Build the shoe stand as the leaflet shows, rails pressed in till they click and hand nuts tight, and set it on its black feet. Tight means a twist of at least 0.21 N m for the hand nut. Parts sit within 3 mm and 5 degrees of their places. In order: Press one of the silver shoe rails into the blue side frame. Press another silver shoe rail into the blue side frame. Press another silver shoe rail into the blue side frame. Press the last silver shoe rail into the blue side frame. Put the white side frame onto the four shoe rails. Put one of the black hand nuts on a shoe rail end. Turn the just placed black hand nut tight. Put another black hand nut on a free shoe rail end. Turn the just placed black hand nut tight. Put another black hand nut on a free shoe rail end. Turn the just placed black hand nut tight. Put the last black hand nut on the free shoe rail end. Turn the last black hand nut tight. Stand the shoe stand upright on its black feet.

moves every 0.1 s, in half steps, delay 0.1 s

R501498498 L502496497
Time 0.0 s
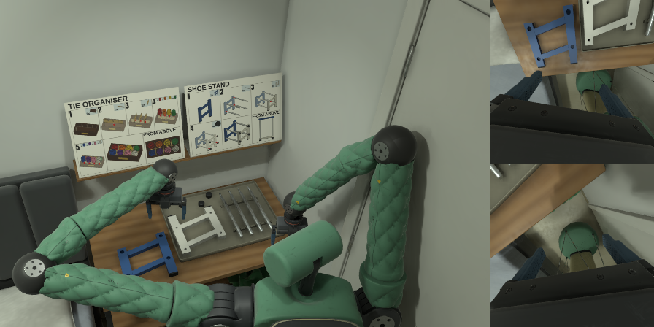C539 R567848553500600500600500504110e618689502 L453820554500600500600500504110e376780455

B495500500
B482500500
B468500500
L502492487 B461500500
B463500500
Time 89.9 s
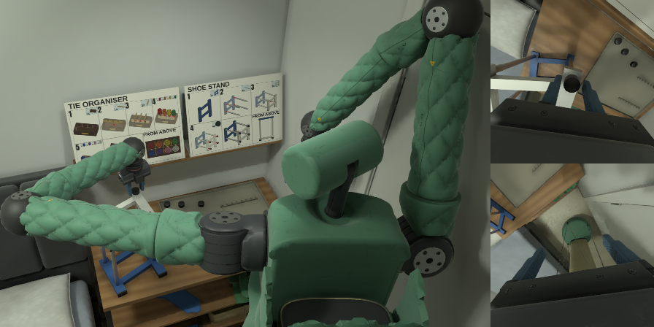C539 R568751535500600500600500504110e619591484 L419819585499600503579500561040e376733468

L502496497495428496500
L502496497500404500500e503502512
L502496497502398501500
L502496497500396500500
L502496497500396500500
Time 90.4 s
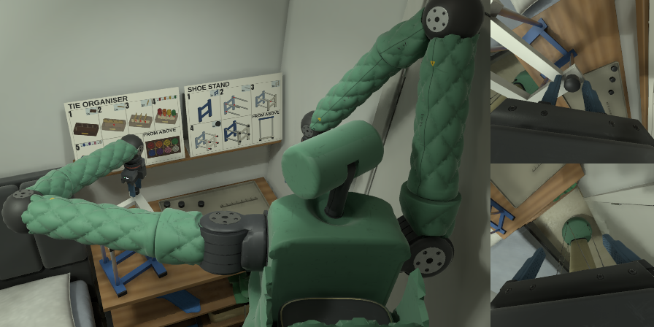C539 R568751535500600500600500504110e619591484 L419819584500600500507500600040e376733469

L503496500500396500500
L503496500500396500460
L502496497500428500500e503502512
L502496497502468501500
hold
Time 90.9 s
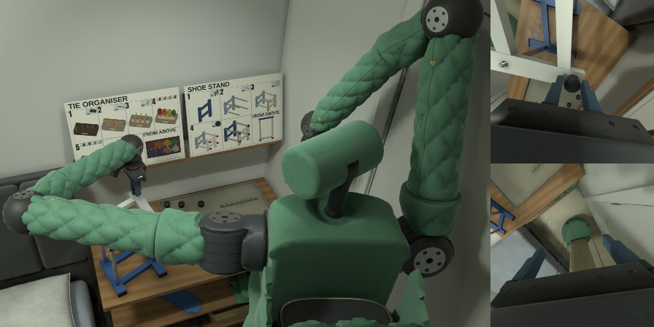C539 R568751535500600500600500504110e619591484 L419819584500600500439500579029e376734469

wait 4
L504494498
hold
hold
L504494498500546500500
L504494498500592500500
L501494498500606500500
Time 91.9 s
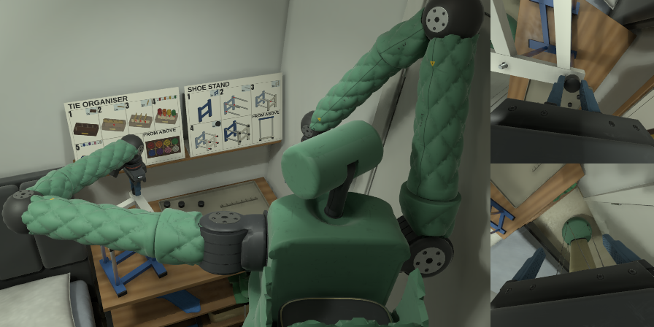C539 R568751535500600500600500504110e619591484 L419819584500600500460500591029e376734469

L501494498500606500500
L502494497500608500500e503500512
L504494498500608500500
L503494500500608500500
L502494497500606500500
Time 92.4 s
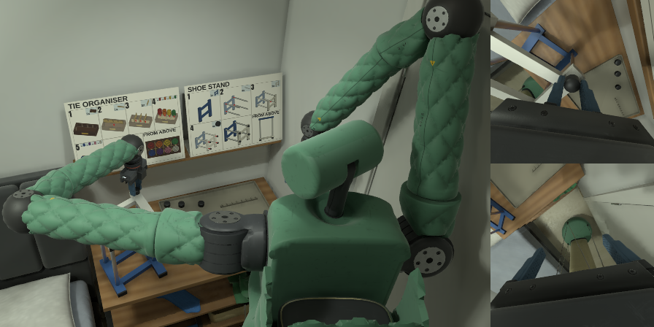C539 R568751535500600500600500504110e619591484 L419820585500600500558500582029e376734469

L502494497500606500500e503502512
L502494497498610499500
L502494497498606499500
L502494497500608500500
L502494497500608500500e504498515
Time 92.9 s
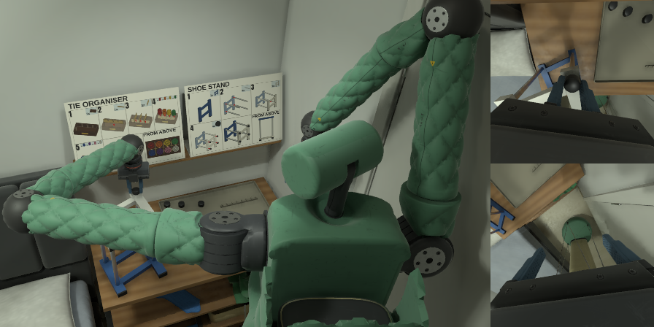C539 R568751535500600500600500504110e619591484 L419820584500600500600500494029e376733469

L502494497498610499500
L502494497498608499500
L502494497500608500500
L502494497498608499500
L502494497498610499500
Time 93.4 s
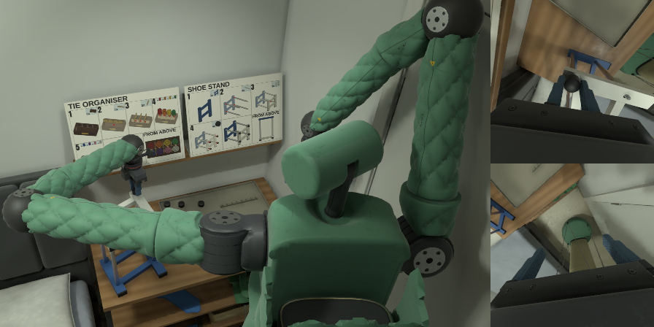C539 R568751535500600500600500504110e619591484 L419820584500600500546500411029e376733470

L502494497498610499500e504498515
L502494497498608499500
L502494497500610500500
L502494497500610500500
L501494498500608500500
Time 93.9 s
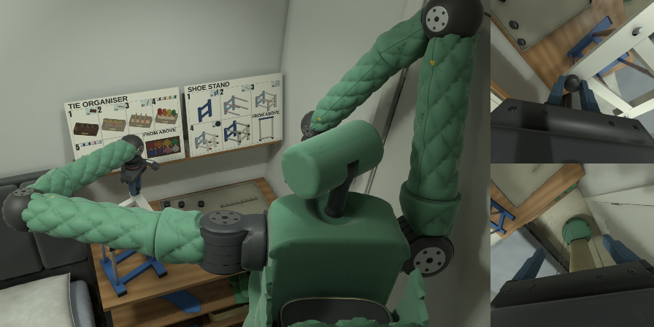C539 R568751535500600500600500504110e619591484 L419820584500600500447500415029e376732470

L501494498500608500500
L502494497500606500500e504498515
L504494498500600500511
L504494498500562500500
L502494497499522502500
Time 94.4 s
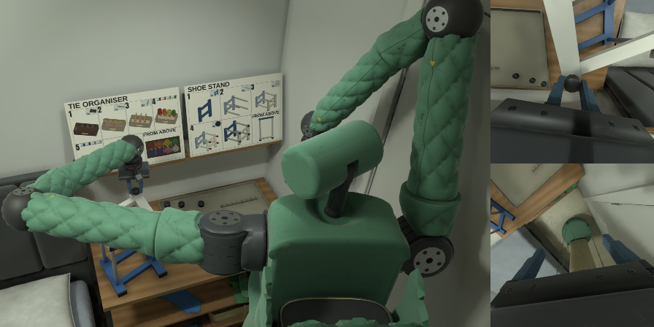C539 R568751535500600500600500504110e619591484 L419820584500600500400500494029e376732470

hold
L504496498500492500500
L503498500500454500500
L501498498500414500500
L502498497500396500500
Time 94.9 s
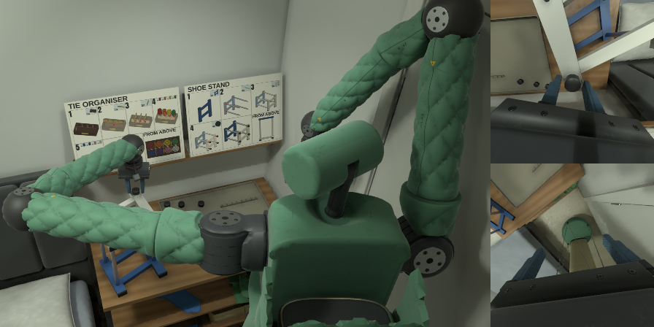C539 R568751535500600500600500504110e619591484 L419819585499600500403499475040e376732470

L502496497500392500500e503502512
L502494497502392501500
L502494497502392501500
L502496497500390500500
L502496497500392500500
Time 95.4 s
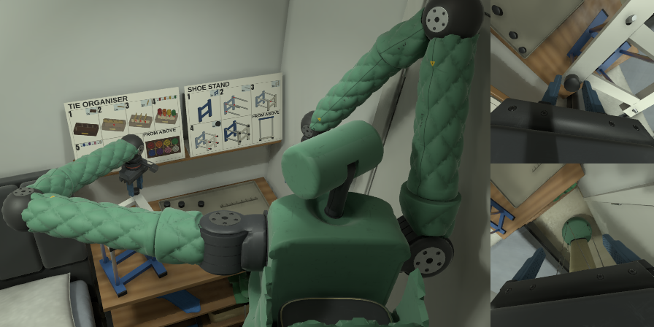C539 R568751535500600500600500504110e619591484 L419820584500600500471500404040e376733470

L503496500499394502500
L504498498499392502500e503504512
L504496498500392500500
L501496498502392501500
L502498497502392501500
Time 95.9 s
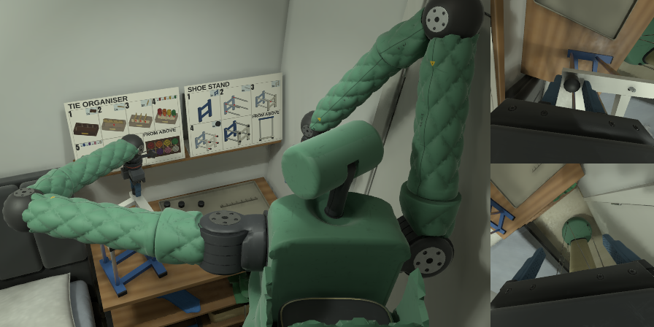C539 R568751535500600500600500504110e619591484 L419819585500600499567499426040e376733470

L502496497500392500500e503502512
L502494497500394500500
L503494500500392500500
L502498497500392500500
L501496498502390501500
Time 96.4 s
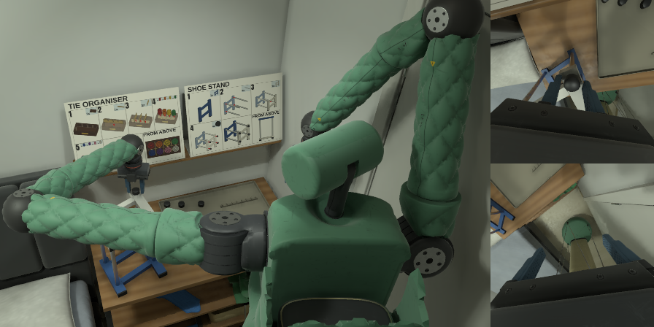C539 R568751535500600500600500504110e619591484 L419820584500600499598500519040e376733469

L501496498502392501500e503502510
L504496498500394500500
L504496498500392500500
L502496497500390500500
L502496497500392500500
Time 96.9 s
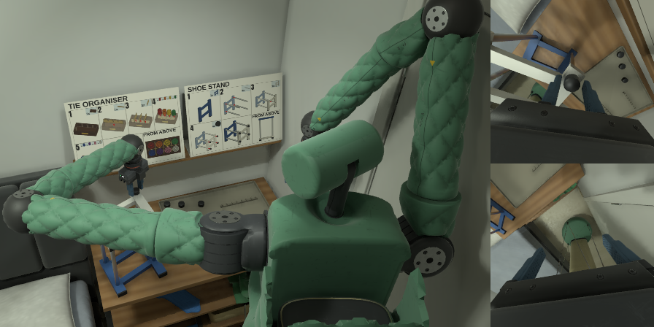C539 R568751535500600500600500504110e619591484 L419820584500600500535500594040e376734469

L502496497502394501500e503502512
L503496500502390501500
L503494500500398500500
L502498497500438500500
hold
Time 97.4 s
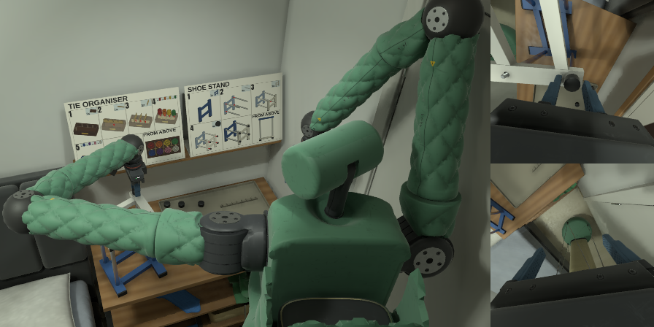C539 R568751535500600500600500504110e619591484 L419819585500600500443500582040e376734469

hold
L502494497500500500460
hold
hold
hold
